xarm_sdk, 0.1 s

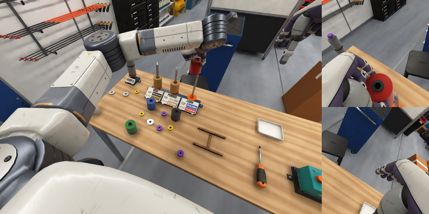R 610 -135 455, 0 0 -100, 100 0 0, 96, tips 15 -12 123, 21 106 124, 4 106 125, -13 107 122, -28 104 102. L 678 112 321, 36 -20 -91, -49 -87 0, 32, tips 15 -15 124, 15 -79 125, 6 -45 63, -10 -43 56, -22 -42 50. Base. Head 25 51. Camera 119 32 645, 57 27 -78, 43 -90 0
right.set_servo_cartesian([610.5, -134.8, 455.1, 180.0, 0.0, 90.0])
right.set_gripper_position(850)
right.move_thumb(14.9, -12.0, 123.1)
right.move_index(21.1, 105.6, 124.2)
right.move_middle(3.9, 106.3, 125.3)
right.move_ring(-12.6, 106.7, 121.6)
right.move_little(-28.2, 104.4, 102.2)
left.set_servo_cartesian([678.5, 112.4, 320.7, -179.7, -24.0, -29.8])
left.set_gripper_position(282)
left.move_thumb(15.0, -15.0, 124.3)
left.move_index(15.1, -79.1, 125.2)
left.move_middle(6.5, -44.5, 62.7)
left.move_ring(-10.0, -43.4, 55.6)
left.move_little(-22.0, -41.9, 50.4)
base.move(0.0, 0.0, 0.0)
head.move(25.3, 50.9)

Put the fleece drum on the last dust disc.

right.set_servo_cartesian([610.4, -134.4, 455.2, 180.0, 0.0, 90.0])
left.set_servo_cartesian([690.7, 104.7, 314.9, -179.7, -24.0, -31.0])
left.set_gripper_position(145)
left.move_thumb(16.1, -34.8, 121.1)
left.move_index(16.9, -60.6, 122.0)
left.move_middle(6.5, -44.0, 63.4)
left.move_ring(-10.4, -42.7, 55.9)
left.move_little(-21.4, -41.5, 50.7)
